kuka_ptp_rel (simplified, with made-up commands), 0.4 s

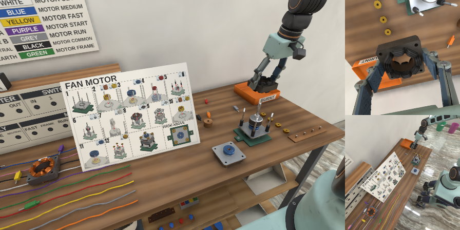R joints 68 35 44 101 -24 42 -17, 502 -282 166, 25 1 -97, -2 100 1, 79. Torso joints 405. Base. Camera 16 244 489, 77 -24 -59, -33 -94 -6

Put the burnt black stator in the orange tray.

PTP_REL {A1 -7.91, A2 16.77, A3 -3.93, A4 -23.81, A5 -5.12, A6 7.52, A7 -2.85}
GRIP(69.1)
SET_torso({t1 -1.1})
